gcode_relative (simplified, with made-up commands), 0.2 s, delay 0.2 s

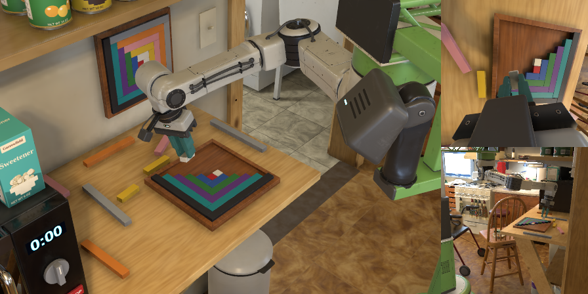R 586 -404 1075, -28 -1 -96, -66 73 18, 18. Base. Camera 878 679 1921, -27 -75 -60, -94 34 0

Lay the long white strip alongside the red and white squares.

G91 G1 X-11.8 Y4.6 Z-7.5 A-0.7 B1.4 C-3.5 S0.0
